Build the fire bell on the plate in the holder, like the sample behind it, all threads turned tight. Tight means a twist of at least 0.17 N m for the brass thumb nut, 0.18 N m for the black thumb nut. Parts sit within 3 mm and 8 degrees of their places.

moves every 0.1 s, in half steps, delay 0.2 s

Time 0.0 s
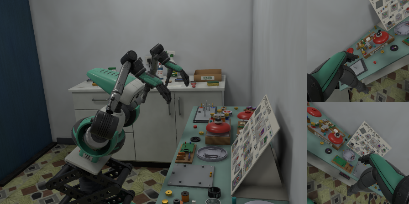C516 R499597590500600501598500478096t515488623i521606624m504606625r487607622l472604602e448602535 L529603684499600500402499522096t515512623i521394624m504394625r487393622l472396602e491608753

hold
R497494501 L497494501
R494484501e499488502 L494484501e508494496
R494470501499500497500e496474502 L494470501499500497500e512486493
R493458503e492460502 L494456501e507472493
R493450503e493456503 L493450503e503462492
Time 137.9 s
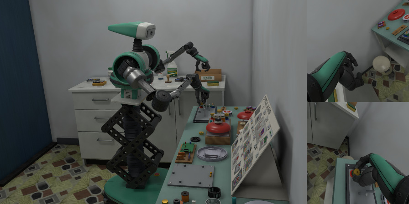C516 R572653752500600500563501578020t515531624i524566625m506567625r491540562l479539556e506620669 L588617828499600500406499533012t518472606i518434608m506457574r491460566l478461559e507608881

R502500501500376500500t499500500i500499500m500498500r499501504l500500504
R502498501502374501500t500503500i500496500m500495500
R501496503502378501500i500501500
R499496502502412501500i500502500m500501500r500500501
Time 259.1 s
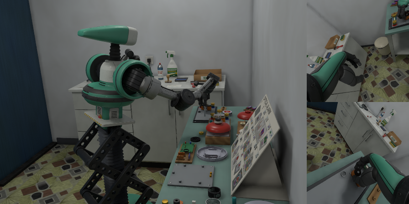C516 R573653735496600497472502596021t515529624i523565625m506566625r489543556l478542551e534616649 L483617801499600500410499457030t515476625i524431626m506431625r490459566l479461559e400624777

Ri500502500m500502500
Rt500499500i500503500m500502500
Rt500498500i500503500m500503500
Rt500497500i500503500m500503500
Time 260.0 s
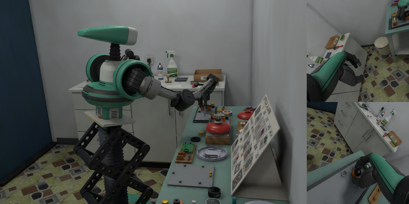C516 R573654735496600497472502596031t515524624i523570625m506570625r490541558l478542553e534616649 L483617801499600500410499457030t515476625i524431626m506431625r490459566l479461559e400624777

Rr501498504l501499503
Rr500500504
Rr500500504l501500501
R501494503r500501504
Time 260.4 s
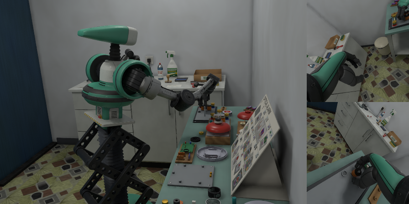C516 R573654734496600497473501596032t515523624i523570625m506570625r490538562l478540558e534616649 L483617801499600500409499457030t515476625i524431626m506431625r490459566l479461559e400624777

R501468503r500502504
R502436504r500503504
R507408497r500502501
R514398490500502500500t500496500i500504500m500504500r500500499l500500501
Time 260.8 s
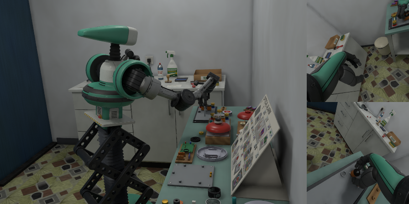C516 R573650735496600498472501596032t515523624i523570625m506570625r490540566l479539558e535616649 L483617801499600500410499457030t515476625i524431626m506431625r490459566l479461559e400624777

R528414476500516500500t500491500i500509500m500509500
R542440466498534499500t500486500i500514500m500514500
R558472457498552499500t500484500i500516500m500516500
R566492451498562499500m500511500
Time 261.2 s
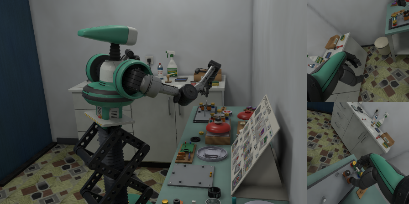C516 R579631731497600497484502599049t515515624i523579625m506579625r490540566l479539559e539609647 L483617801499600500410499457030t515476625i524431626m506431625r490459566l479461559e400624777

R575510442498568499500
R580516438499568497500
R578520434499568497500
R573520431499568497500
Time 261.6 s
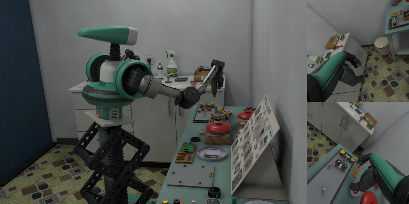C516 R594632720497600498529503596071t515504624i524590625m506590625r490540566l479539559e540612638 L483617801499600500410499457030t515476625i524431626m506431625r490459566l479461559e400624777

R564520425497568498500
R558520421497568498500
R551520416499568497500
R544522412499570497500e494512455
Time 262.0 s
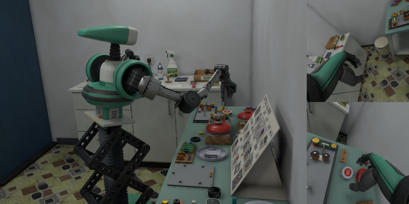C516 R608636705497600498570503571071t515504624i524590625m506590625r490540566l479539559e539614629 L483617801499600500410499457030t515476625i524431626m506431625r490459566l479461559e400624777

R535520408498570499500
R530518405498568499500
R523520400501568498500
R520520398498568499500
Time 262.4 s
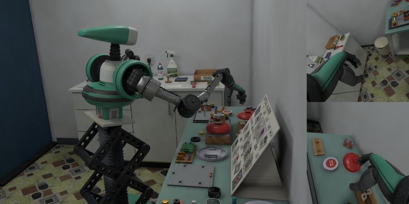C516 R615639688498600499594502535071t515504624i524590625m506590625r490540566l479539559e538616622 L483617801499600500410499457030t515476625i524431626m506431625r490459566l479461559e401624777

R518520397498568499500
R518522401498566499500
R512530424500550500500
R508536452500532500500
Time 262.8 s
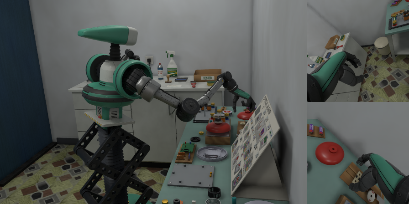C516 R619643668499600499599501488071t515504624i524590625m506590625r490540566l479539559e536619615 L483617801499600500410499457030t515476625i524431626m506431625r490459566l479461559e401624777

R504526479
R501512496497504501500
R499500502
R499498502500500500500
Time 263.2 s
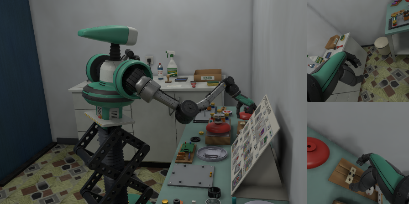C516 R621649659499600499595500468071t515504624i524590625m506590625r490540566l479539559e534621613 L483617801499600500410499457030t515476625i524431626m506431625r490459566l479461559e401624777

R500502500
R498516499
R497530501
R499534502
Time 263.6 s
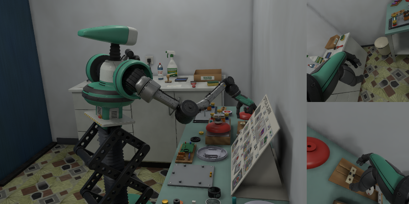C516 R621649659500600499595500468071t515504624i524590625m506590625r490540566l479539559e534621613 L483617801499600500410499457030t515476625i524431626m506431625r490459566l479461559e401624777

R499532502
R500526500
R500518500
R500508500
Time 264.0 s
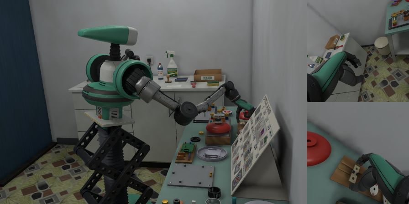C516 R621657659499600499595500468071t515504624i524590625m506590625r490540566l479539559e533623613 L483617801499600500410499457030t515476625i524431626m506431625r490459566l479461559e401624777

hold
hold
Rt500504500i500496500m500497500
Rt500510500i500490500m500492500
Rt500507500i500492500m500492500
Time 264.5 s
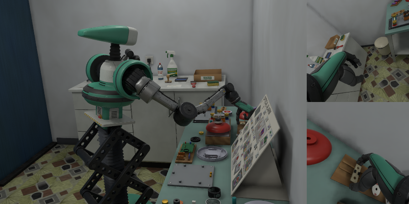C516 R621658659499600499595500468071t515504624i524590625m506590625r490540566l479539559e532624613 L483617801499600500410499457030t515476625i524431626m506431625r490459566l479461559e401624777

Rt500505500i500498500m500498500
Rt500510500i500498500m500499500r500500497l500500498
Rt501511500i500497501m500498500
Rt501511499i500494500m500495499r500500497l501500497
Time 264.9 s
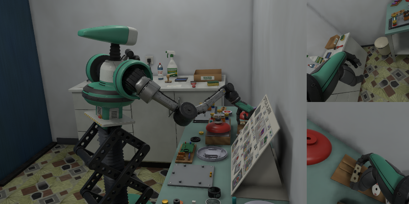C516 R621658659499600499595500468061t515508624i524584625m506584625r490540566l479539559e532624613 L483617801499600500410499457030t515476625i524431626m506431625r490459566l479461559e401624777

Rr500500497
Rl501501498
Ri499494500r500500497l500500498
hold
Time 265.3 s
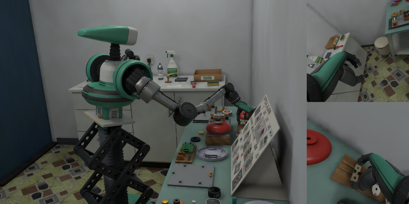C516 R621658659499600499595500468060t515510624i524584625m507585625r491540561l479540556e532623613 L483617801499600500410499457030t515476625i524431626m506431625r490459566l479461559e401624777

Rt501511500r499500497l500500498
hold
Rr500501498l500501498
hold
R500496500
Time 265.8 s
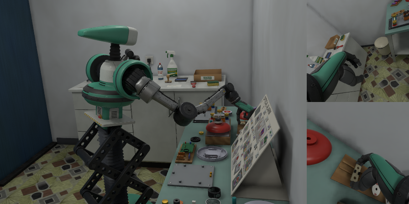C516 R621658659500600499595500468060t515510624i524584625m507585625r490540558l479540553e532623613 L483617801499600500410499457030t515476625i524431626m506431625r490459566l479461559e401624777

R499474502r499501499l500501499e508488496
R496448507
R484434528
R469438554r500502499
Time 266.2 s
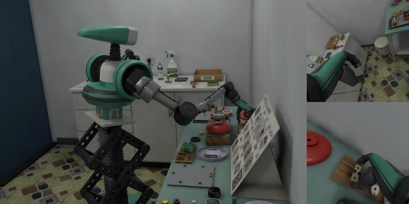C516 R621653660500600499595500468060t515510624i524584626m507585625r490541557l478541552e534622613 L483617801499600500410499457030t515476625i524431626m506431625r490459566l479461559e401624777

R455456578500498500500
R449476591500496500500
R447490594
R447490594502498501500
